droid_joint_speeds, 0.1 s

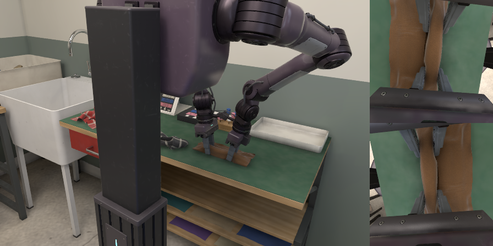R joints 75 23 -122 91 -41 -10 63, 396 -40 840, 0 21 -98, 100 3 1, 26. L joints 73 26 -120 93 -41 -13 64, 392 57 837, 1 -21 -98, -100 -4 0, 26. Torso joints 874. Base. Camera -565 -488 1404, 76 53 -38, 58 -81 2

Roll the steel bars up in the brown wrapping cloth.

[0.00, 0.00, 0.00, -0.01, 0.00, 0.01, 0.00, 0.63, 0.00, 0.00, 0.00, -0.01, 0.00, 0.01, 0.00, 0.63, 0.000, 0.000, 0.000, 0.00]
